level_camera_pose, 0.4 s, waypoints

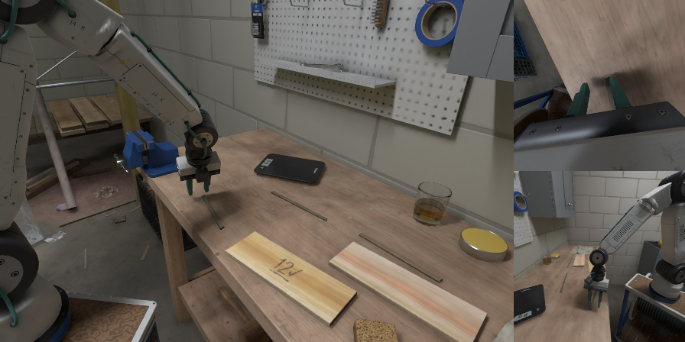R -173 471 815, -14 94 32, 91 0 40, 38. Camera 509, 0 45 89, 100 0 0
R457618454486594532591500540038

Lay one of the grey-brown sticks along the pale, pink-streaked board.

R464619444485594532591501541038
